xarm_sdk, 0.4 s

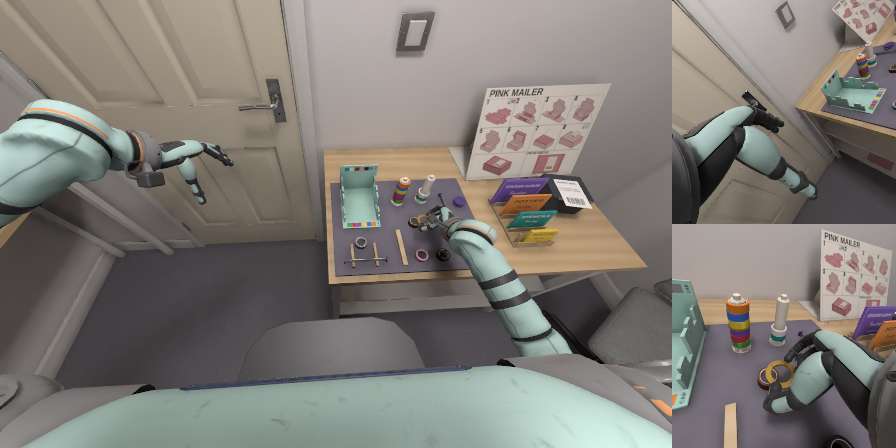R 448 -291 871, 37 43 -82, 76 -66 -1, 21, tips 13 15 91, 14 62 92, 5 37 55. L 425 220 1098, 3 -19 -98, -93 36 -10, 81, tips 13 10 103, 18 -89 104, 3 -90 105. Base. Camera 92 -4 1434, 53 -3 -84, -6 -100 0
right.set_servo_cartesian([447.8, -290.8, 871.1, -179.6, -34.8, 48.8])
right.set_gripper_position(222)
right.move_thumb(13.4, 15.5, 90.9)
right.move_index(14.0, 61.5, 92.0)
right.move_middle(5.2, 36.6, 54.8)
left.set_servo_cartesian([424.7, 219.8, 1097.8, -174.4, -9.6, -112.1])
left.set_gripper_position(850)
left.move_thumb(12.8, 10.3, 103.3)
left.move_index(17.8, -89.0, 104.3)
left.move_middle(3.4, -89.5, 105.2)
base.move(0.0, 0.0, 0.0)

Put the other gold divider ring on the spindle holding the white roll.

right.set_servo_cartesian([518.9, -343.7, 916.6, -179.6, -35.2, 56.7])
right.set_gripper_position(64)
right.move_thumb(13.4, 18.6, 89.8)
right.move_index(14.2, 56.7, 90.6)
right.move_middle(5.2, 36.6, 55.2)
left.set_servo_cartesian([424.2, 219.9, 1098.2, -174.3, -9.6, -112.1])
base.move(-0.1, -0.1, 0.0)
